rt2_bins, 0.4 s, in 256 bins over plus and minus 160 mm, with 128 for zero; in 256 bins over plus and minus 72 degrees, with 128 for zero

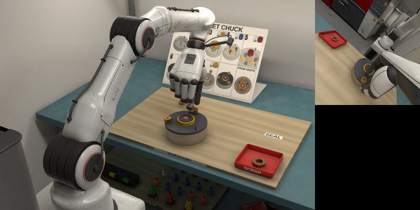R 617 -32 102, 1 1 -100, -99 -13 -1, 21, tips 22 37 177, 21 97 178, 9 62 105, -14 57 93, -31 56 84. Base. Camera -450 -595 776, 72 49 -49, 53 -85 -6

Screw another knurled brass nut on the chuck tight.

0 127 127 128 128 128 209 215 128 128 128 128 128 128 128 128 128 128 128 128 128 128 128 128 128 128
